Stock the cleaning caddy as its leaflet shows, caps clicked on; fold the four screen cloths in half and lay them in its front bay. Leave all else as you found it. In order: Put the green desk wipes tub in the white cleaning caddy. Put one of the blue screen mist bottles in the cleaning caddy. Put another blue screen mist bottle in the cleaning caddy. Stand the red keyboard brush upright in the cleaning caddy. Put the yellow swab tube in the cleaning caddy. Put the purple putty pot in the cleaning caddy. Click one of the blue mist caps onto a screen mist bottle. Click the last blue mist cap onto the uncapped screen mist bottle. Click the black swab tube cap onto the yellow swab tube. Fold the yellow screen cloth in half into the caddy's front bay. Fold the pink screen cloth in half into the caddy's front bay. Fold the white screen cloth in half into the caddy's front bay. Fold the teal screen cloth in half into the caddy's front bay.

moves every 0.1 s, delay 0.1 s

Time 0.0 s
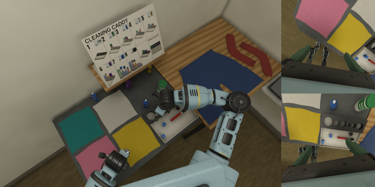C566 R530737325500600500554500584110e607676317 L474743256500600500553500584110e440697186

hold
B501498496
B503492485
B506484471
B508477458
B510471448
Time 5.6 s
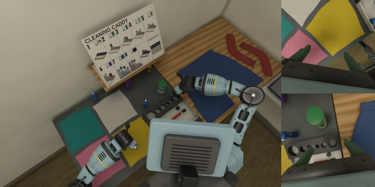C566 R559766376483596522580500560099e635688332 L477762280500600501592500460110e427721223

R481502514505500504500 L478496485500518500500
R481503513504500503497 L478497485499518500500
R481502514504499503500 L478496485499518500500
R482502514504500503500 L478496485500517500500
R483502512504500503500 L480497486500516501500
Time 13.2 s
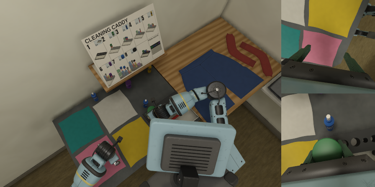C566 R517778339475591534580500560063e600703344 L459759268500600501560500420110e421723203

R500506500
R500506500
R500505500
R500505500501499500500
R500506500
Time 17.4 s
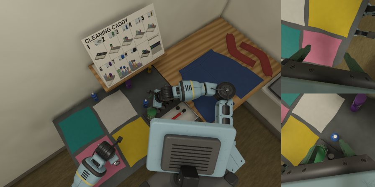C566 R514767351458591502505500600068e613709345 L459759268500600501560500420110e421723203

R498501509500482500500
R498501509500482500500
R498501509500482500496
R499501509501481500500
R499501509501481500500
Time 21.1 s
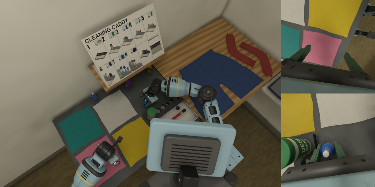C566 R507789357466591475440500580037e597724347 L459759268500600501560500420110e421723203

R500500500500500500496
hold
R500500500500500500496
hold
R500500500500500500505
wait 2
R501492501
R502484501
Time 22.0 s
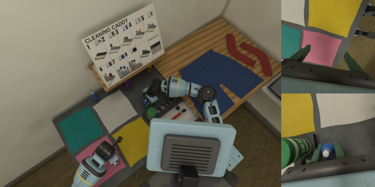C566 R507788357466591475440500580035e597724347 L459759268500600500560500420110e421723203

R504475501
R507471501
R515475500
R524483497
R530492494
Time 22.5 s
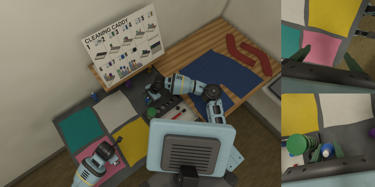C566 R513776357466591475440500580035e605718347 L459759268500600501560500420110e421723203

R531497490
R528500483
R523500478e527503495
R518501477
R515503480
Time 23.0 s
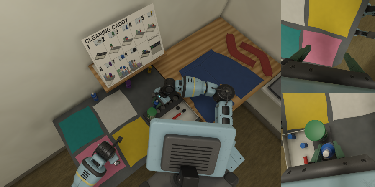C566 R527775348466591475440500580035e620718345 L459759268500600501560500420110e421723203

R509505487
R505507493
R502506497
hold
hold
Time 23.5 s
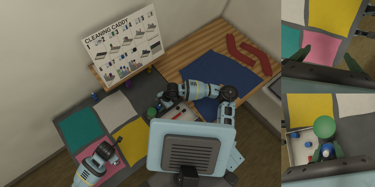C566 R530778344466591475440500580035e624719345 L459759268500600501560500420110e421723203

hold
R499500500
R500502500
R500504500
R501505500
R500506499
R500506499
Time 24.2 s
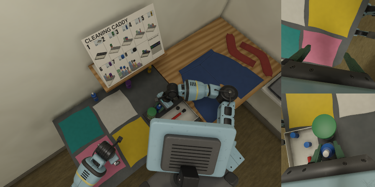C566 R530780344466591475440500580035e623719345 L459759268500600501560500420110e421723203

R500505500
R500506500
R500506500
R500506500
R500505500
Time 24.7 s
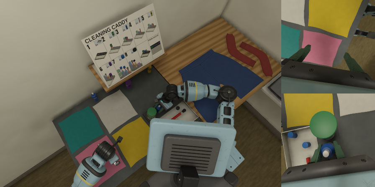C566 R530783344466591475440500580035e623720345 L459759268500600501560500420110e421723203

R500505500
R500505500
R500505500
R500505500e500498500
R500506500e499496500
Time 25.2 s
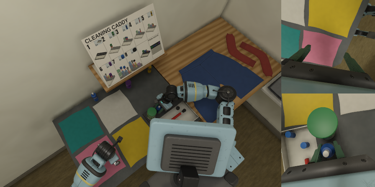C566 R530786344466591475440500580035e623721345 L459759268500600501560500420110e421723203

R500505500e499496500
R500505500
R500506500
R500500500
hold
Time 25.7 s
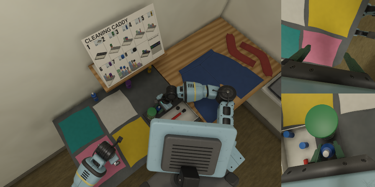C566 R530787344466591475440500580035e622720345 L459759268500600501560500420110e421723203

hold
hold
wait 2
R500500500500500500517
hold
hold
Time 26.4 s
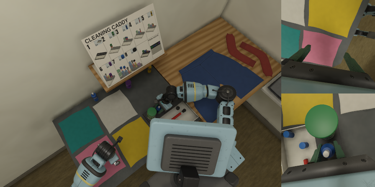C566 R530787344466591475440500580050e622720345 L459759268500600501560500420110e421723203

hold
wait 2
R502490502
R505479503500500500503
R507467505
R509460507500500500506
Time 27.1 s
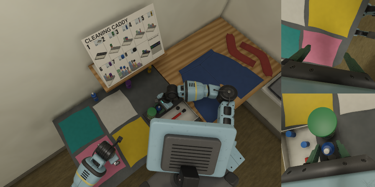C566 R531781345466591475440500580055e625717344 L459759268500600501560500420110e421723203

R510457509
R512458509500500500504
R512462508
R510467507e505493497
R507476506e504497498
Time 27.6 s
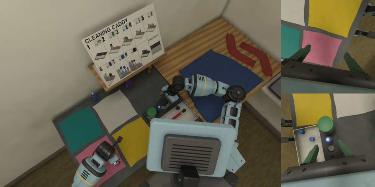C566 R537760349466591475440499580064e630710342 L459759268500600501560500420110e421723203

R505483505
R503491503
hold
hold
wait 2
R501500499
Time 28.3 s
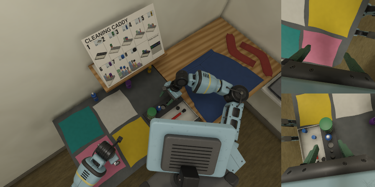C566 R539753351466591475440499580064e631709341 L459759268500600501560500420110e421723203

R502500499 B501501500
R504500499 B503502500
R505501498 B505503500
R506501498 B506504500
R508500498 B507505500
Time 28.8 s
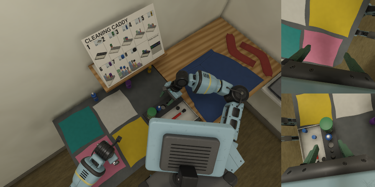C566 R539754351466591475440500580064e631710341 L457759269500600501560500420110e419723204

R510499497 B509506500
R511500496 B510507500
R511501496 B511508500
R513500495 B511508500
R514500495 B512509500
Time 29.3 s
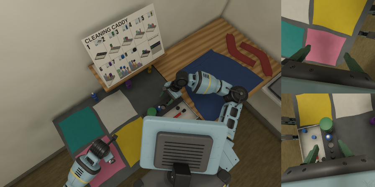C566 R539753350466591475440499580064e631711341 L451759270500600501560500420110e412723206

R515500495 B513509500
R515500496 B513509500
R515500495 B514509500
R516500495 B514510500
R515500495 B513510500
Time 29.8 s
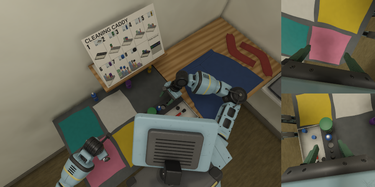C566 R539753351466591475440499580064e630713340 L443759273500600501560500420110e404723208

R514500495 B513509500
R515500495 B512508500
R514501496499500500500 B512508500
R512501496 B511508500
R511500496 B510507500
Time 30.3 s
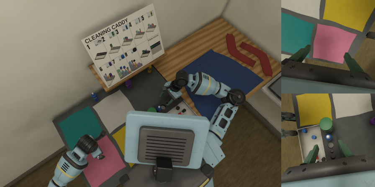C566 R539754351466590475440500580064e629716338 L435759276500600501560500420110e397723211

R510499496 B509506500
R509500497 B508505500
R507500498 B506505500
R506500498 B505504500
R504500498
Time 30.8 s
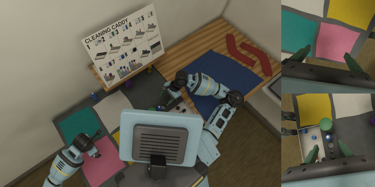C566 R538753351466591475440500580064e628717337 L430759277500600501560500420110e392723212

B502501500
R502500500
hold
hold
hold
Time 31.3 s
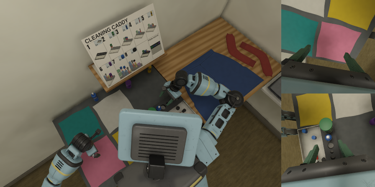C566 R538753351466591475440500580064e628718337 L430759277500600501560500420110e391723212

hold
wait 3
R501500501500501500500
R501500502500502500500
R501500502501502500500
R502500502501503500500
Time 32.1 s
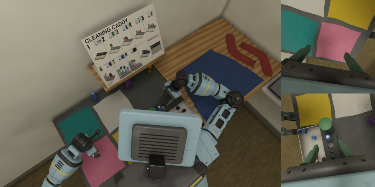C566 R539753351466591476442500581064e628718337 L430759277500600501560500420110e391723212

R502501503500503500500
R502501504500504500500
R503501504501505500500e503497497 Le499500500
R503500504501505500500e503496496
R503500505501506500500e504499496
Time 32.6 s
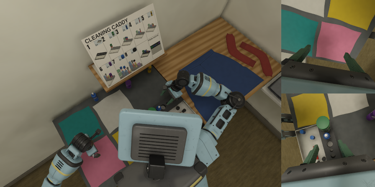C566 R540754353464591479448499585064e630717335 L430759277500600501560500420110e391723212

R504501505501506500500e504501496
R504501506501507500500e505501495
R503501506501507501500e504501495
R503502506500507501500e505502495
R503502506500508501500e505503495
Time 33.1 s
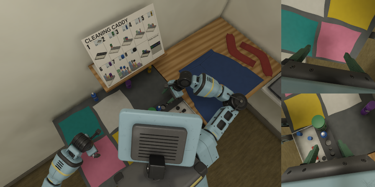C566 R542754356461591485459497591064e632718333 L430759277500600500560500420110e391723212

R503502506500509501500e505505495
R502502506500508502500e504505494
R502502506500508502500e505506495
R501502506500509502500e505507496
R500503505500509502500e503507496
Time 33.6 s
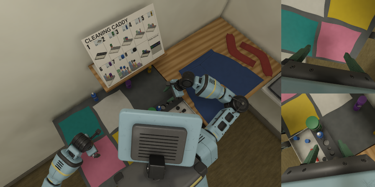C566 R543756359456590492475496597064e635721331 L430759277500600501560500420110e391723212

R499503505500508503500
R498503505499508503500
R497503504499508503500
R495503504499508504500e502507498
R493503503499507504500e502506498
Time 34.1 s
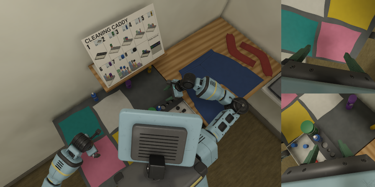C566 R542757362450587498490497599064e636725329 L430759277500600501560500420110e391723212

R492503502498507504500e501503499
R490502502498507504500e500500500
R489502502499506504500e500498501
R487502501499505505500e498496502
R486501500498505505500e497492503
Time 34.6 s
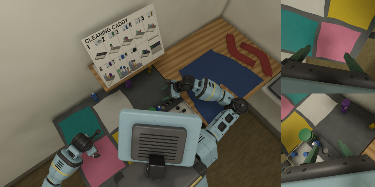C566 R536759363444583502502499600064e636724330 L430759277500600501560500420110e391723212

R485500499498505504500e490534509
R483500498499504504500e494505507 Le499501501
R479493497498504506500
R472491496499505507500
R467500494497505508500
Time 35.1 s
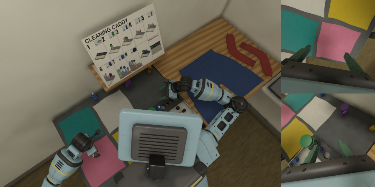C566 R532758363441581503506501600064e635723331 L430759277500600501560500420110e392723212

R463497493497505509500
R463496492497504508500
R467496491498504507500
R477496493499502504500
R483494495500501503500
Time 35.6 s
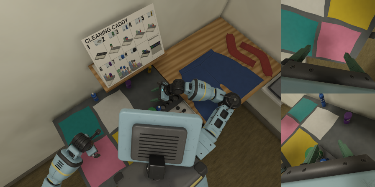C566 R517757360433575505512504599064e628726338 L430759277500600500560500420110e391723212

R484495495
R484496494500500502500
R485496494
R486496494501501502500
R487495495
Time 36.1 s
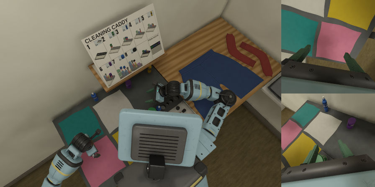C566 R509754357431572506513504599064e622726342 L430759277500600500560500420110e392723212

R488495495
R489496495501500501500
R490497495e489515506
R491497496501500500500e489514506
R493498497501500500500e493501504
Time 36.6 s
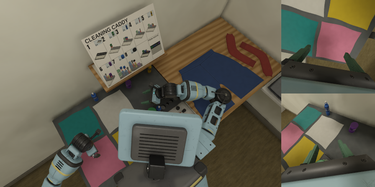C566 R503753354430571507513503599064e616729346 L430759277500600500560500420110e391723212

R493495497e494491503
R494498496501501500500e495492503
R495498497501501500500e496493502
R495497498e498493502
R496499499501500500500e497495502
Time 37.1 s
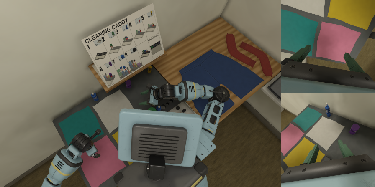C566 R500750352430571509514501599064e614725347 L430759277500600501560500420110e392723212

R497499499e496496502
Re497497501
R499499500
hold
R499499500
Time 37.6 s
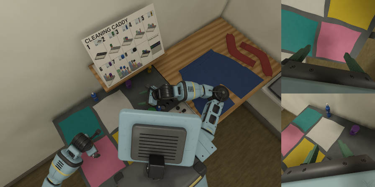C566 R499750352430571510514501599064e613724348 L430759277500600501560500420110e391723213

R499500499501500500500
hold
R500500500
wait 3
R499500499
R499500498
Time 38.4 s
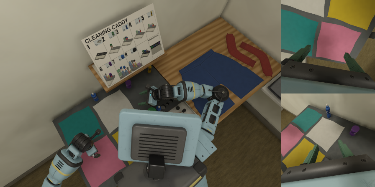C566 R498750352430571510514500599064e612724348 L430759277500600501560500420110e391723213

hold
hold
hold
R499500500 B500500507
B500500521
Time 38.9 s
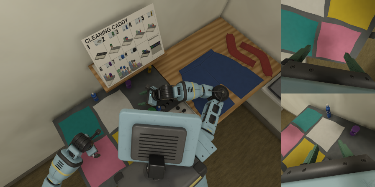C566 R497750351430571510514500599064e611724348 L430759277500600500561500421110e391723212

B500500538
B500500552
R500500500 B500500562
B500500567
B500500568
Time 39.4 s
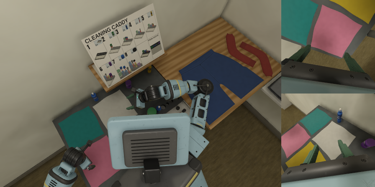C566 R472750342429571496494500600064e585724361 L421759255500600501575500434110e396723184

B500500564
B500500555
B500500542
B500500526
hold
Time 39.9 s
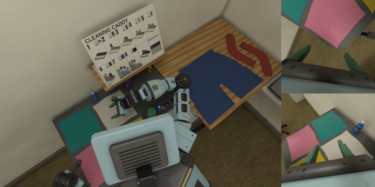C566 R451750328431571483476500597064e559724367 L416759234500600501586500449110e405723159

hold
hold
hold
hold
R499505505500504501500
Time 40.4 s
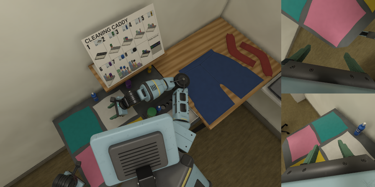C566 R451750328431571483476500597064e559724367 L416759234500600501586500449110e405723159

R499510510500508501500e506496500
R499515515500512502500e507496499
R498518519500515503500e505497499
R498521521500517502500e504501500
R498520521500517502500e500502500
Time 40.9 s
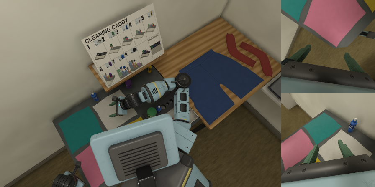C566 R450758336427568500499499600064e561723367 L416759233500600501586500449110e405724159

R497520520500517503500e496501500
R496520520500517503500e494499501
R494517520500516503500e490498501
R490516521500515502500e486498502
R483514521500512501500e480497502
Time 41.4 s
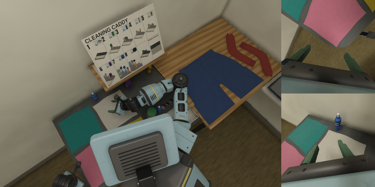C566 R447768347427565522528500596064e557723367 L416759234500600501586500449110e405724159

R476513522500509500500e474495501
R472510522500506500500e473495500
R470509521500505500500e472497499
R470508519500505500500
R470507518500505500500
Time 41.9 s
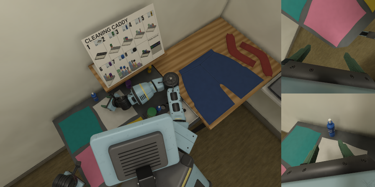C566 R433774358430564531540500592064e542721367 L416759234500600500586500449110e405723159

R472506517500505500500
R476505515500505500500
R482504512
R488503508501502500500
R494501504
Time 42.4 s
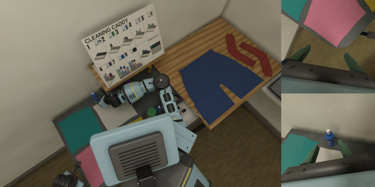C566 R421777366432565536546500589064e531721365 L416759234500600501586500449110e405723159

hold
hold
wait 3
R501500502
R502500503
hold
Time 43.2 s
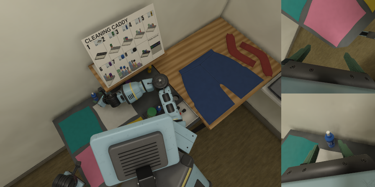C566 R421777366433564536547499588064e530721365 L416759234500600501586500449110e405723159

hold
hold
R496505502
R492510505500500501496
R488515509
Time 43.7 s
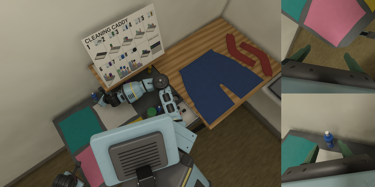C566 R420778367432564536547500588063e529722364 L416759233500600501586500449110e405723159

R486518511499500500496
R486517510
R488515509500500500496e490513497
R490511506e491510497
R494508504
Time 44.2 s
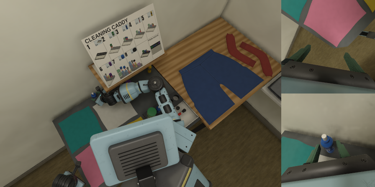C566 R414787372432564536547500588052e523727363 L416759233500600501586500449110e405723159

R496503502
hold
hold
hold
R500500500500501500496
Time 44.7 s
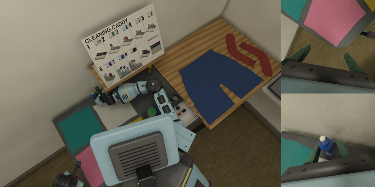C566 R412788373432564536547500588052e522727362 L416759234500600501586500449110e405723159

hold
R500500500500500500496
hold
R500500500500500500496
R500500500
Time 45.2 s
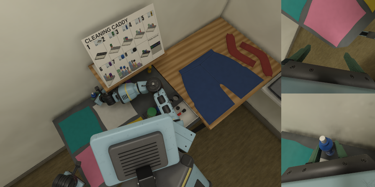C566 R412788373432564536547500588040e522728362 L416759234500600501586500449110e405723159

R500500500500500500496
hold
R500500500500500500496
hold
R500500500500500500496
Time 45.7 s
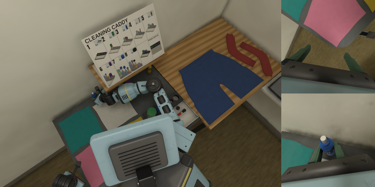C566 R412788373432564536547500588034e522727362 L416759234500600501586500449110e405723159

R500500500500500500505
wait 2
R505491498
R511483495
R521481489500498500500
R531486483500495500500e530484508
R537489480500494500500
